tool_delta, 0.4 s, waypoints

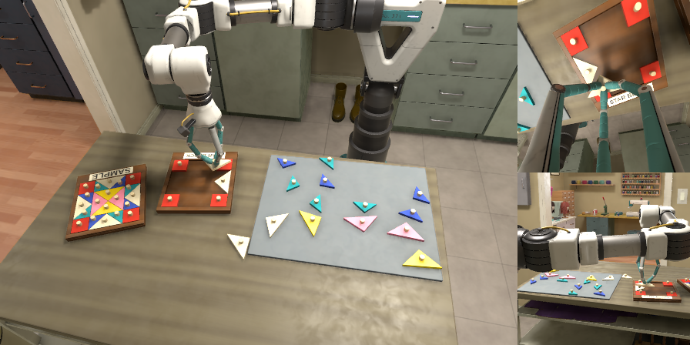R -171 693 692, 0 100 0, -54 0 84, 7, tips 0 -11 198, 8 4 198, -8 5 198. Base. Camera 758, -5 73 68, 100 7 0

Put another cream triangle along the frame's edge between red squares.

R520550511500500486493t500506498i493495497m507496497 B500500500
